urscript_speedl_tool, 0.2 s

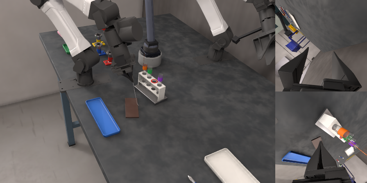R 8 545 773, 36 90 -24, 93 -36 5, 0. L 501 497 867, 6 56 -83, 75 52 41, 75. Camera 614, 3 61 79, 100 -5 0

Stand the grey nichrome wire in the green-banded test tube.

speedl(in_tool([-0.020, 0.051, -0.094, -0.02, 0.44, 0.57]), a=5) # right
rq_move(255) # right
speedl(in_tool([0.000, 0.000, 0.000, 0.00, 0.00, 0.00]), a=5) # left
rq_move(0) # left
